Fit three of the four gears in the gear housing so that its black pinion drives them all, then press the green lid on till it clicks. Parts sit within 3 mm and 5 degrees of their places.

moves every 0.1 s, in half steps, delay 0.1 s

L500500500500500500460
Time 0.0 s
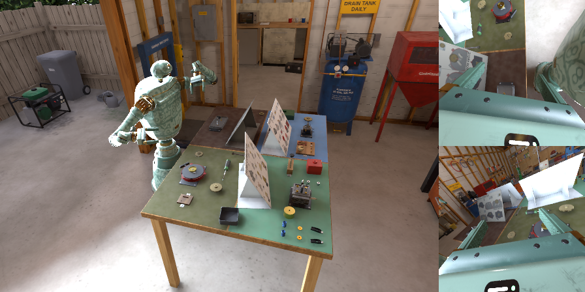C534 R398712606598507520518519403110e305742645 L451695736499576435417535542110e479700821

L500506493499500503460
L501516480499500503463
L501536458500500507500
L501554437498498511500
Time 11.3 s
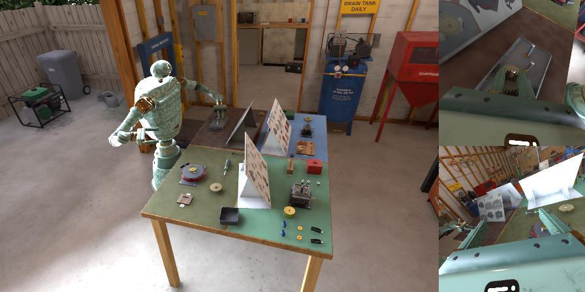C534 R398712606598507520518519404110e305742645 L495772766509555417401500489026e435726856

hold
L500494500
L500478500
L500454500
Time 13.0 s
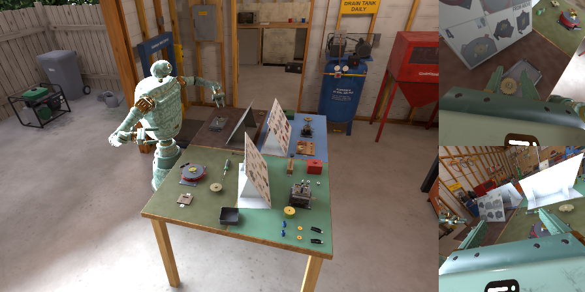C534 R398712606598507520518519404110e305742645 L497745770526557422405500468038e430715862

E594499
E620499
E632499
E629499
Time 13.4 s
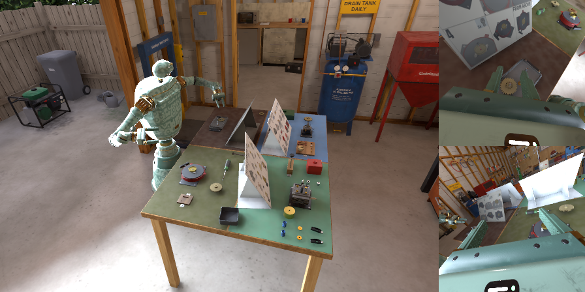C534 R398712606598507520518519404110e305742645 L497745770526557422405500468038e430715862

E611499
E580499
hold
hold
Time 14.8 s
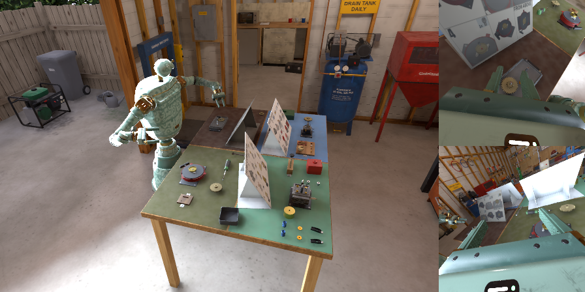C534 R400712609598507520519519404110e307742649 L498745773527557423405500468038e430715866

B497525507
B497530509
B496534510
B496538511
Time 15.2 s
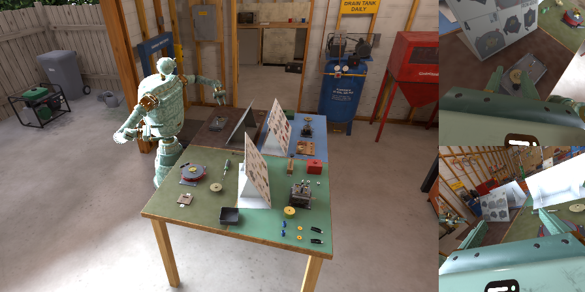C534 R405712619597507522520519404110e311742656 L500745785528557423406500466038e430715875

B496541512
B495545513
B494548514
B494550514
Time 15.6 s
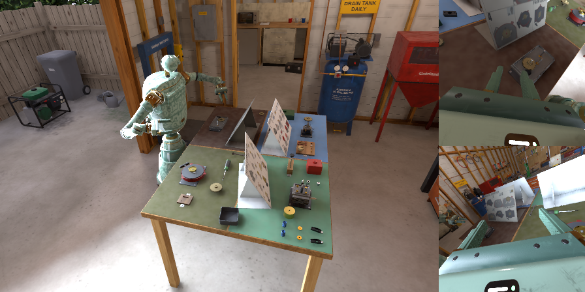C534 R417712640596507526524519405110e322742676 L505745810531557424407500462038e431715900

B494551515
B494552515
B494554515
B494554515
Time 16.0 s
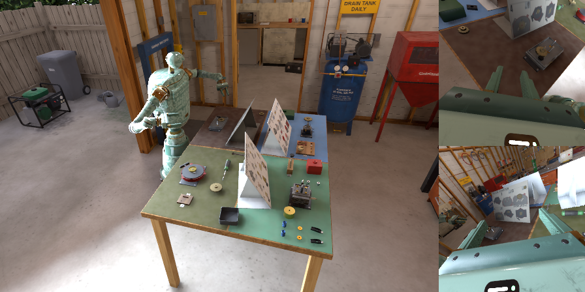C534 R428712664595507531529519406110e332742696 L508745838535557426409500458038e431715925

B494552515
B494552515
B494550515
B495547514
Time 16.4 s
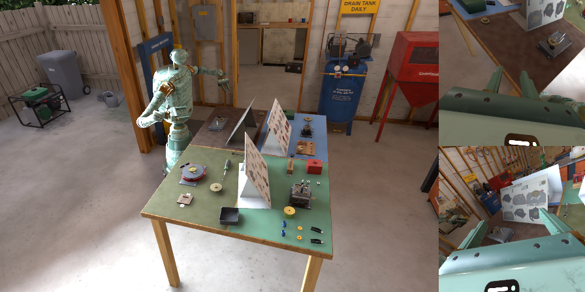C534 R438712689593507535533519408110e341742716 L511745867538557427411500454038e429715949

B495545513
B495542512
B496539511
B496534510
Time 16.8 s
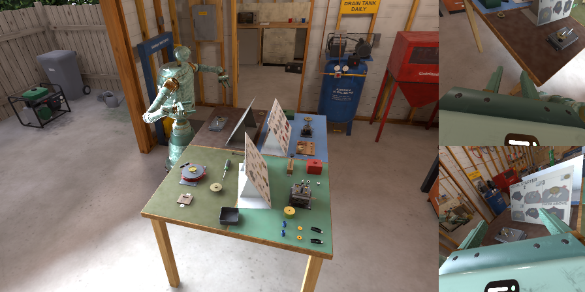C534 R446712711592507538537519409110e348742733 L512745891541557429413500450038e427715970

B497530509
B497525507
B498520506
B498515504
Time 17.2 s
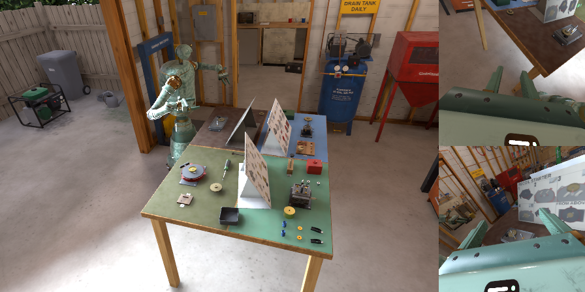C534 R451712725591508541539519410110e352742743 L512745906543557430414500448038e425715982

B499510503
hold
hold
hold
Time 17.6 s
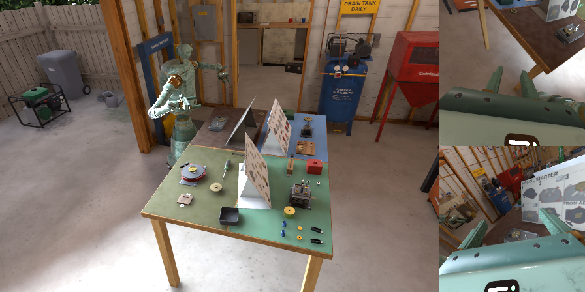C534 R452712729591508541539519410110e353742745 L512745911543557430415500448038e425715984

hold
hold
hold
hold
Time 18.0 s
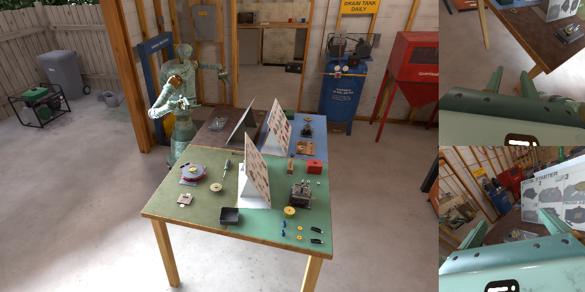C534 R452712729591507541540519410110e353742745 L512745911543557430415500448038e425715984

hold
B500499500
B499496501
B499493501
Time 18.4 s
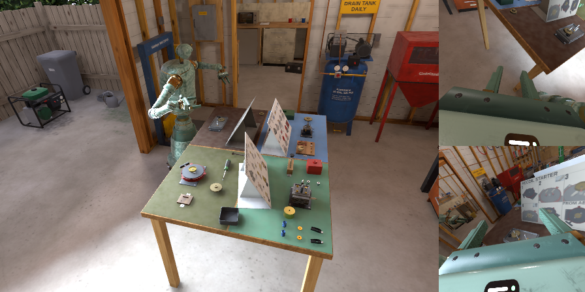C534 R452712728591507541540519410110e353742745 L512745910543557430415500448038e425715984

B499489502
B498486503
B498483503
B498480503
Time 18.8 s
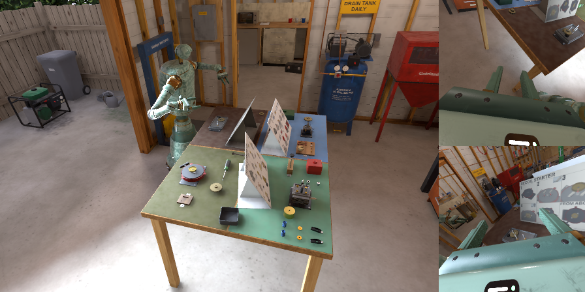C534 R451712724590508542540519410110e351742739 L510745906544557431415500447038e422715978

B497476504
B497473505
B497471505
B496468506
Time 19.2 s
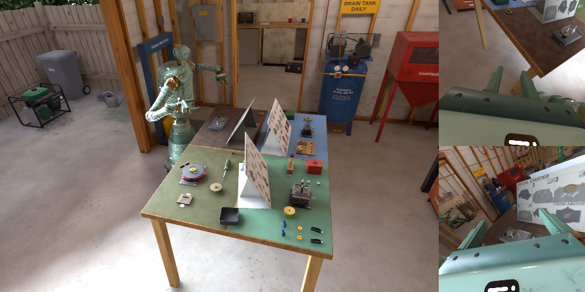C534 R450712715590507543541519411110e350742731 L506745899544557431416500446038e418715971

B496465506
B495462507
B495459507
B495457507
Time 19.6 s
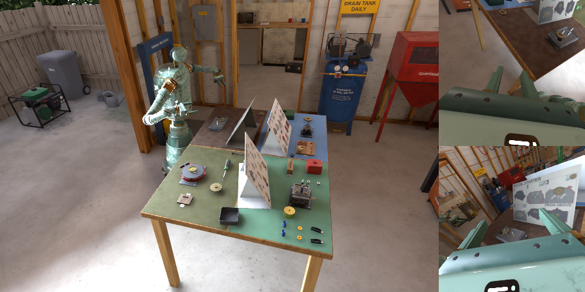C534 R448712700589508545543519412110e347742711 L500745884546557432417500444038e409715952

B495456508
B495454509
B495451509
B494450508
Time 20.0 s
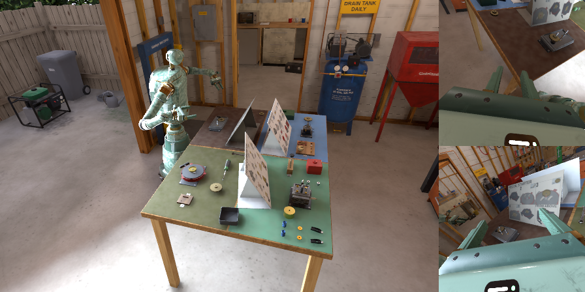C534 R445712683588508547545519413110e344742690 L493745868548557433418500442038e400715933

B494449509
B494448509
B494448509
B494446510
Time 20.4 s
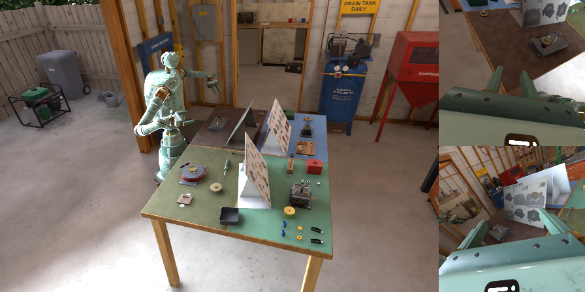C534 R443712662587507550548519414110e342742667 L485745849549557434420500440038e391715912

B494445510
B494445509
B494445509
B493445510
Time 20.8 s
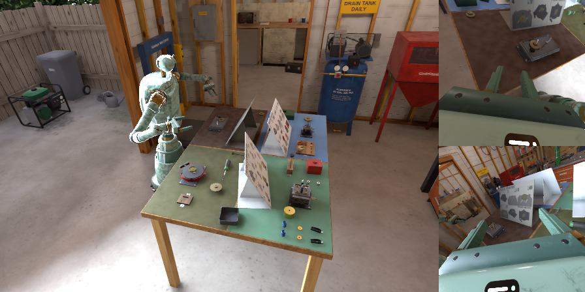C534 R441712643585507552550519415110e341742648 L479745831551557436422500438038e384715894

B493445510
B494446510
B494447509
B494447509
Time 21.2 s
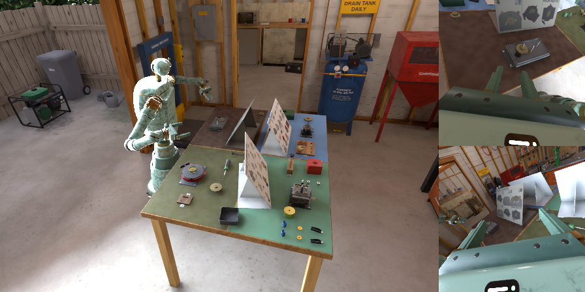C534 R440712622584507554552519417110e339742624 L472745811553557437423500436038e376715871

B494448509
B494450509
B494451509
B495453508
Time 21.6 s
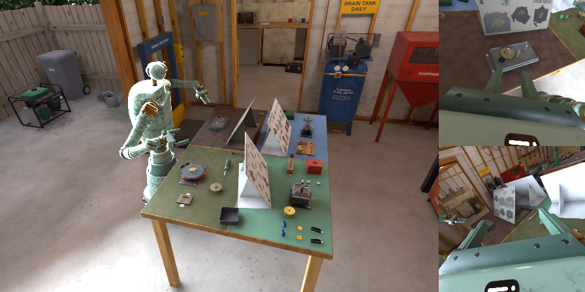C534 R440712599582507557555519419110e339742595 L466745789555557439426500433038e366715843

B495454508
B495457508
B495459507
B496461507
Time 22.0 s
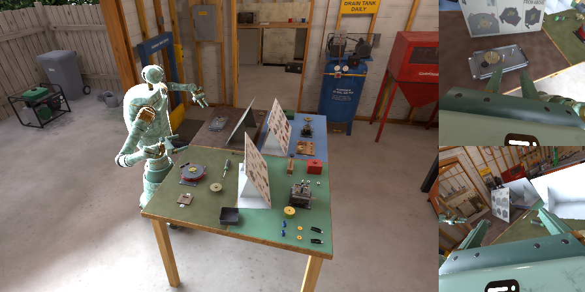C534 R440712583581507559557519420110e339742580 L462745773556557440427500432038e362715829

B496464507
B496466506
B496469505
B497472505
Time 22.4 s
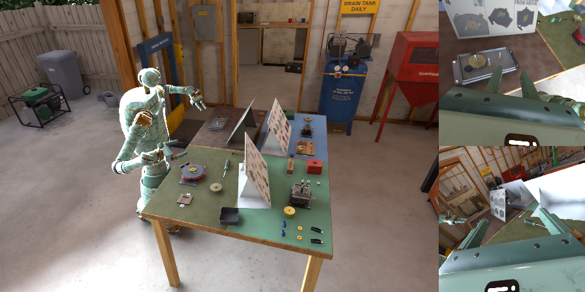C534 R440712567579507560558519421110e339742560 L458745758557557441429500430038e357715809

B497475504
B497478504
B498481503
B498484503
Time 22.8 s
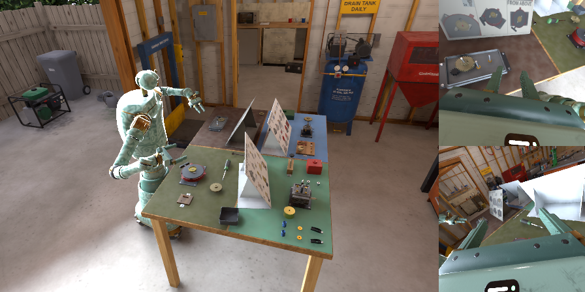C534 R441712559579507561559519422110e340742552 L456745750558557442429500429038e355715801

B498487502
B499491502
B500495501
B500498500
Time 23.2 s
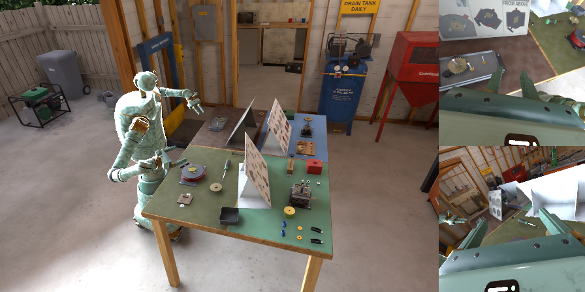C534 R441712553578507562560519422110e340742546 L455745744559557443430500429038e353715795

hold
hold
hold
hold
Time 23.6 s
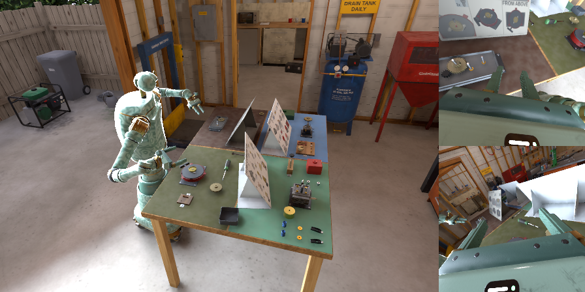C534 R441712553578507562560519422110e340742546 L455745744559557443430500429038e353715795

hold
E488500
E465500
E435500
E404500
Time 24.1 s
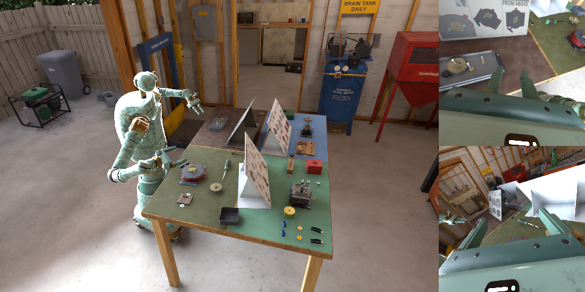C534 R441712553578507562560519422110e340742546 L455745744559557443430500429038e353715795

E377500
E356500
E344500
E341500
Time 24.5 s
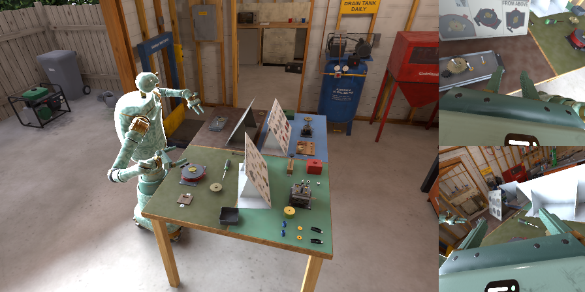C534 R441712553578507562560519422110e340742546 L455745744559557443430500429038e353715795

E347500
E360500
E382500
E410500
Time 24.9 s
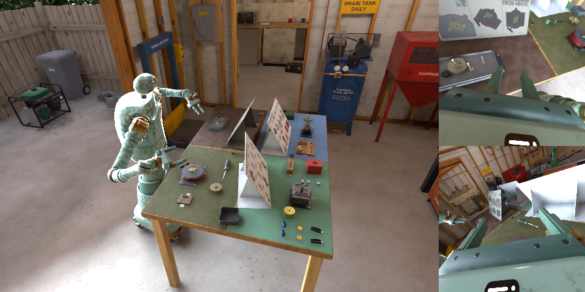C534 R441712553578507562560519422110e340742546 L455745744559557443430500429038e353715795

E443500
hold
hold
hold
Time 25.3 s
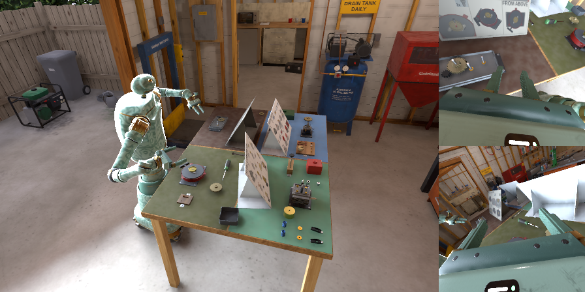C534 R441712553578507562560519422110e340742546 L455745744559557443430500429038e353715795

hold
hold
hold
R510510499500504503460
R521524500500506506460
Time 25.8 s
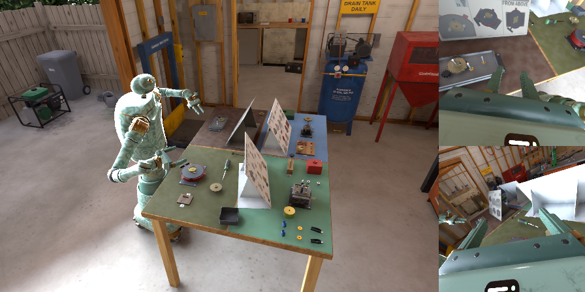C534 R442713553579508561559520422093e340742546 L455745744559557443430500429038e353715795

R540542499498512513472
R555560496498518518500
R564572496495520521500
R568576495490522522500
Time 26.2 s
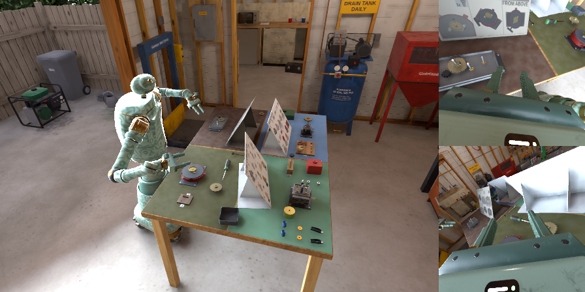C534 R453725553583519552547524415065e343741544 L455745744559557443430500429038e353715795

R568576495486522523500
R568576495483522523500
R565576495482522522500
R564574494480520520500
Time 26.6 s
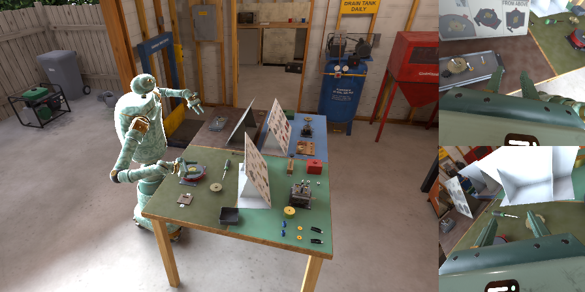C534 R466740552585536538532521408065e348737538 L455745744559557443430500429038e353715795

R564574494476518519500e560482474
R560570495475516517500e566492481
R551560494476514516500
R543550494478512512500
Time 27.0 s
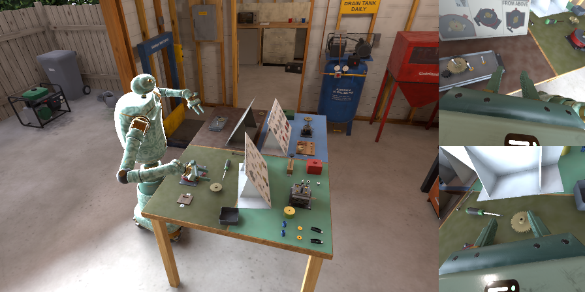C534 R481758551582554518517507402065e364733532 L455745744559557443430500429038e353715795

R529530496486508505500
R513514499493504504500
R504506499
hold
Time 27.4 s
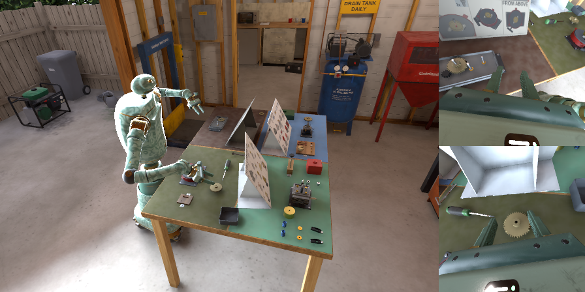C534 R485762551581558511513500401065e369734532 L455745744559557443430500429038e353715795

hold
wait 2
R508514500500500500490
R516530499
R516540499
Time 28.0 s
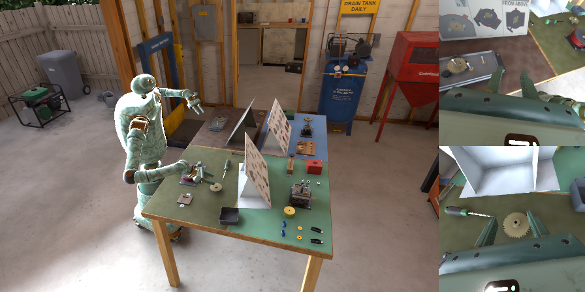C534 R486765551581558511513500401055e371735533 L455745744559557443430500429038e353715795

R511542501
R504532502
R500520500
R500510500
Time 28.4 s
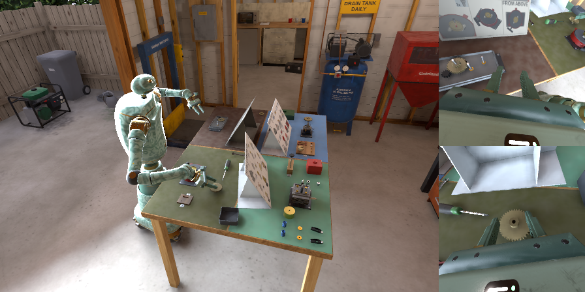C534 R488772551581558511513500401055e372739535 L455745744559557443430500429038e353715795

hold
hold
R499500499500502500460
R499500499500502500460
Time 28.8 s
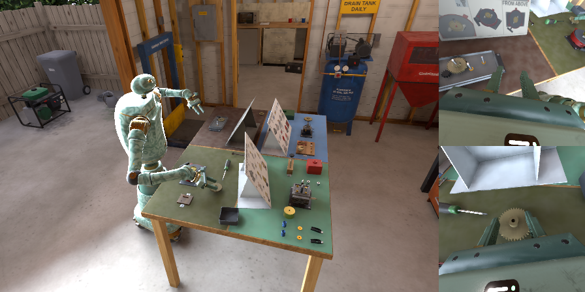C534 R488773551581558511513500401055e372740536 L455745744559557443430500429038e353715795

R499498501500500500460
R499498501500500500489
hold
hold
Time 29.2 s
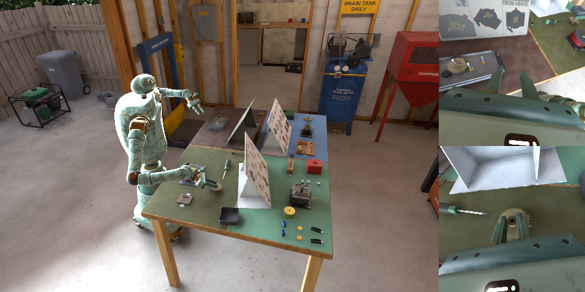C534 R488773551581558510512500401021e372740536 L455745744559557443430500429038e353715795

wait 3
R500498497
hold
R500498500
hold
R499496501
R499484501
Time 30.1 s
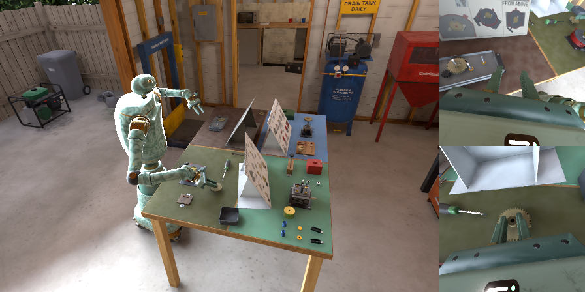C534 R488773550581558510512500401021e372739536 L455745744559557443430500429038e353715795

R499466501500498500500
R499440511500496500500
R496420525500494500500
R495414545500490500500
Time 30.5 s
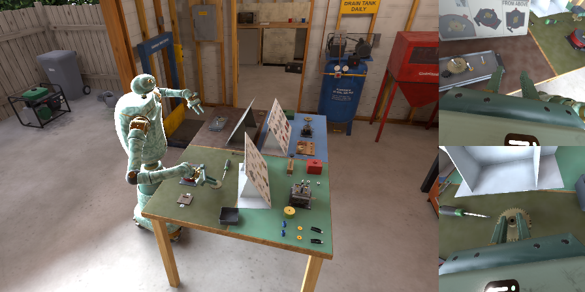C534 R488763552581558512514500401021e373734532 L455745744559557443430500429038e353715795

R494418562500484500500
R492422572501482499500
R490424576501480499500
R491424577500480500500
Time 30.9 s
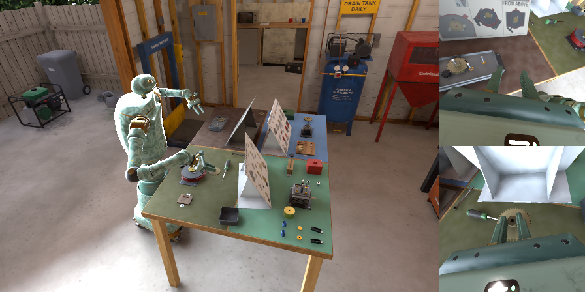C534 R487748564580558519523500403021e376728529 L455745744559557443430500429038e353715795

R491426577500480500500
R491426577500480500500
R490426579501480499500
R490426576501480499500
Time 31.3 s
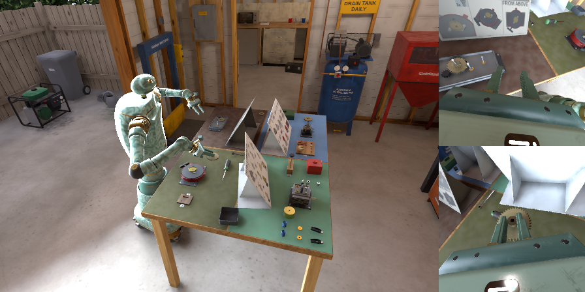C534 R485730582575558531539499408021e387718527 L455745744559557443430500429038e353715795

R491424577500480500500
R490424579500480500500
R490426579501480499500
R490428576503480500500
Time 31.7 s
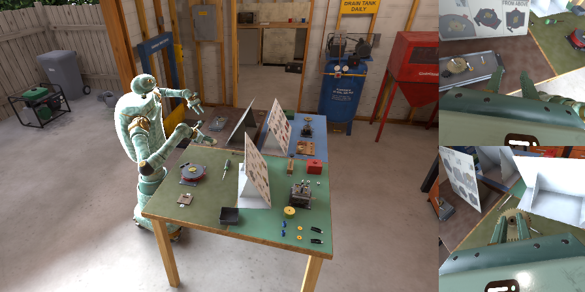C534 R482714599570558542551499414021e402716531 L455745744559557443430500429038e353715795

R491432567501482501500
R493448552500486500500
R494468532501492499500
R496484514501496499500
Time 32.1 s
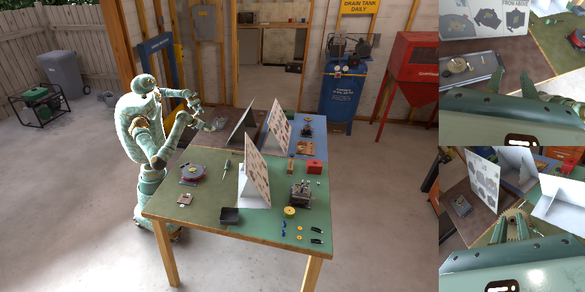C534 R481702611565558549560500420021e413713536 L455745744559557443430500429038e353715795

hold
R500498500
hold
hold
B499498500
